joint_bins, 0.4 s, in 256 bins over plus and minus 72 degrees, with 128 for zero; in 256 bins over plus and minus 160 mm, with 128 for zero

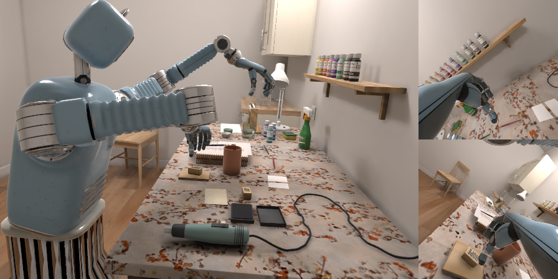R joints 117 3 -85 90 54 -35 58, 336 407 116, 1 9 -100, 18 98 9, 54, tips 16 54 128, 25 125 128, 7 124 127, -11 125 122, -28 127 107. L joints 51 97 -2 73 84 -77 4, 578 551 335, 0 1 -100, -98 -17 0, 46, tips 16 -58 128, 25 -121 127, 7 -120 127, -11 -121 122, -27 -124 106. Torso joints 243. Camera 474 -767 460, -7 97 -25, 100 8 4

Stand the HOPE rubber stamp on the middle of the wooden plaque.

135 139 135 140 139 123 125 129 128 128 128 128 128 128 128 128 128 128 128 128 128 128 128 128 128 128 128 128 128 128 110 128 128 128 128 128 128 128 128 128 128 128 128 128 128 128 128
